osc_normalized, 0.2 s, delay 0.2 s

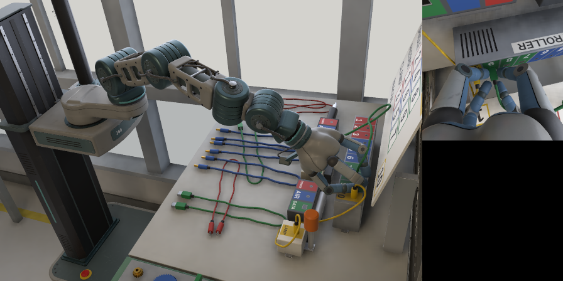R 908 -150 973, 75 12 -66, 49 57 66, 21, tips 0 -21 156, 24 0 157, 0 19 156, -16 0 154. Base. Camera 953 -900 1634, -37 72 -59, 92 38 -12

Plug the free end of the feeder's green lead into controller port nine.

[-0.055, -0.008, 0.056, 0.000, 0.000, 0.000, 0.41, 0.000, -0.005, 0.008, 0.000, 0.000, 0.000, 0.000, 0.000, 0.000, -0.009, 0.000, 0.003, 0.000, 0.000, 0.000]
